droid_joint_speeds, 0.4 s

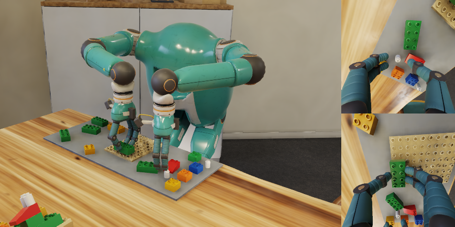R joints 124 23 -81 58 95 -88 -108, 587 62 52, 0 -1 -100, -98 18 -1, 26, tips 0 -22 145, 12 22 146, -12 21 146. L joints 114 60 -77 71 -85 89 -124, 636 235 63, -1 0 -100, -94 -33 0, 40, tips 0 29 145, 12 -29 146, -12 -29 146. Torso joints 326. Base. Camera 1432 666 552, -83 -43 -36, -47 88 3

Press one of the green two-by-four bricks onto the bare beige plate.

[-0.03, -0.02, 0.00, -0.04, 0.00, 0.01, -0.02, 0.91, 0.000, 0.000, 0.000, 0.000, 0.000, 0.000, 0.000, 0.000, 0.000, 0.00, 0.00, 0.00, 0.00, 0.00, 0.00, 0.00, 0.68, 0.000, 0.000, 0.000, 0.000, 0.000, 0.000, 0.000, 0.000, 0.000, 0.000, 0.000, 0.000, 0.000]
